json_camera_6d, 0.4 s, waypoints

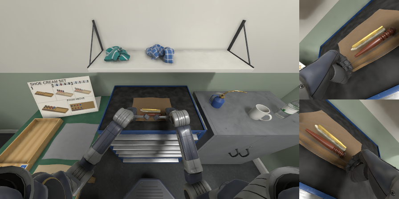R 118 135 672, 0 66 75, 0 -75 66, 0, tips 16 49 119, 20 56 124, 4 57 123, -13 58 122, -28 60 109. L -101 133 673, 0 66 75, 0 75 -66, 0, tips 16 -47 119, 21 -55 124, 4 -56 123, -13 -57 122, -27 -58 109. Base. Head 0 46. Camera 1549, 0 -70 -72
{"right": {"position": [0.118, 0.135, 0.672], "rotation": [-1.000, -0.002, 0.001, 0.002, -0.751, 0.660], "gripper": 0.000, "thumb": [0.016, 0.049, 0.119], "index": [0.020, 0.056, 0.124], "middle": [0.004, 0.057, 0.123], "ring": [-0.013, 0.058, 0.122], "little": [-0.028, 0.060, 0.109]}, "left": {"position": [-0.101, 0.133, 0.673], "rotation": [1.000, -0.002, -0.001, 0.001, 0.750, -0.662], "gripper": 0.000, "thumb": [0.016, -0.047, 0.119], "index": [0.021, -0.055, 0.124], "middle": [0.004, -0.056, 0.123], "ring": [-0.013, -0.057, 0.122], "little": [-0.027, -0.058, 0.109]}, "base": [0.000, 0.000, 0.000], "head": [0.002, 0.798]}

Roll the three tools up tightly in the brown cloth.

{"right": {"position": [0.118, 0.135, 0.670], "rotation": [-1.000, -0.002, 0.001, 0.002, -0.752, 0.660], "gripper": 0.000, "thumb": [0.016, 0.043, 0.122], "index": [0.021, 0.054, 0.124], "middle": [0.004, 0.057, 0.124], "ring": [-0.013, 0.054, 0.122], "little": [-0.028, 0.056, 0.110]}, "left": {"position": [-0.101, 0.133, 0.673], "rotation": [1.000, -0.002, 0.000, 0.002, 0.751, -0.660], "gripper": 0.000, "thumb": [0.016, -0.042, 0.122], "index": [0.021, -0.052, 0.123], "middle": [0.004, -0.057, 0.124], "ring": [-0.013, -0.053, 0.122], "little": [-0.027, -0.055, 0.109]}, "base": [0.000, 0.000, 0.000], "head": [0.003, 0.797]}
